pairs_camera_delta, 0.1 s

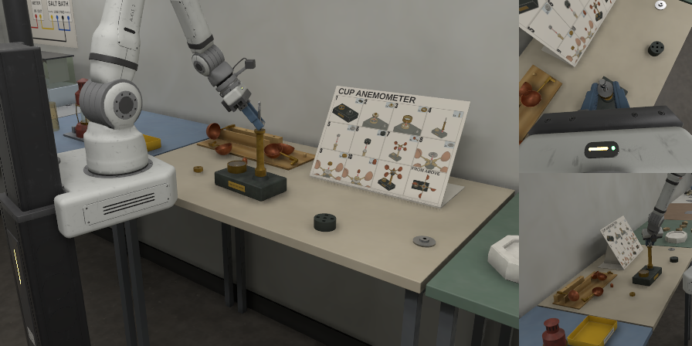R 0 -139 1505, 62 76 20, -11 34 -93, 26. Base. Camera 594, -2 -94 -34

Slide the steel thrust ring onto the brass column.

position x=+0 y=+1 z=+0 rotation rx=-0.1 ry=+0.0 rz=+0.0 grip=-26 | base forward=+0 left=+0 turn_left=+0.0
